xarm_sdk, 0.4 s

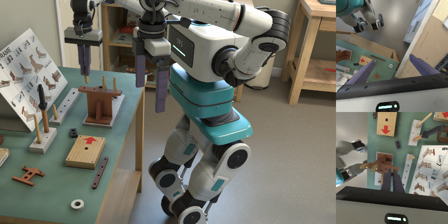R 464 -158 220, 1 0 -100, 86 -51 1, 8. L 407 345 379, 0 0 -100, 0 100 0, 128. Base. Camera 742 1129 864, -38 -76 -53, -91 42 6
right.set_servo_cartesian([463.8, -158.3, 219.8, 179.3, -0.3, 59.0])
right.set_gripper_position(51)
left.set_servo_cartesian([407.4, 345.2, 379.1, -180.0, 0.0, -180.0])
left.set_gripper_position(850)
base.move(0.0, 0.0, 0.0)

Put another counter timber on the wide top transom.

right.set_servo_cartesian([440.8, -145.3, 201.2, 179.8, 0.1, 59.0])
right.set_gripper_position(0)
left.set_servo_cartesian([407.8, 345.1, 378.9, -180.0, 0.0, -180.0])
